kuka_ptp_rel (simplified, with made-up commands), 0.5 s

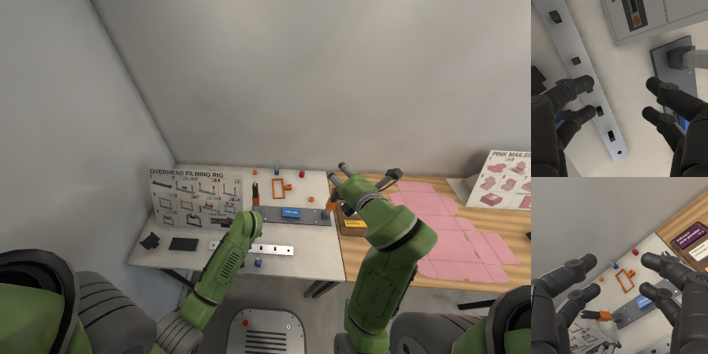R joints -1 -34 52 136 141 114 -88, 458 -198 1255, 87 -1 -50, -33 -77 -55, 45, tips 19 -31 147, 18 30 146, -18 30 146, -18 -30 146. L joints -25 -36 55 81 137 104 -28, 427 89 909, 30 6 -95, 90 -35 26, 53, tips 19 35 146, 18 -34 147, -18 -34 147, -18 35 146. Torso joints 826. Base. Camera 108 5 1668, 64 4 -77, 7 -100 0

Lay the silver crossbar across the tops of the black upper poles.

R: GRIP(44.3)
L: PTP_REL {A1 5.07, A2 6.95, A3 -1.68, A4 -9.56, A5 2.70, A6 11.45, A7 5.93}
L: GRIP(53.1)
